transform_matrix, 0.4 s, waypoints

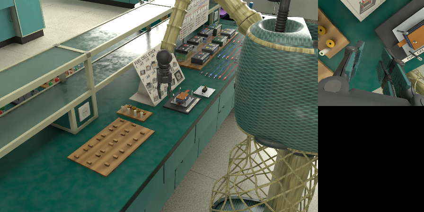R 583 -238 953, 0 -1 -100, -94 -33 0, 39. Base. Camera 233 1411 1934, 19 -82 -53, -97 -22 0
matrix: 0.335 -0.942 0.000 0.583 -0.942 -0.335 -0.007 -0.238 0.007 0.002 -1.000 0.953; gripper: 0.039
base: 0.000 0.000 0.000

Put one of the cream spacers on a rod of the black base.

matrix: 0.689 -0.725 0.005 0.648 -0.725 -0.689 0.003 -0.162 0.001 -0.006 -1.000 0.943; gripper: 0.032
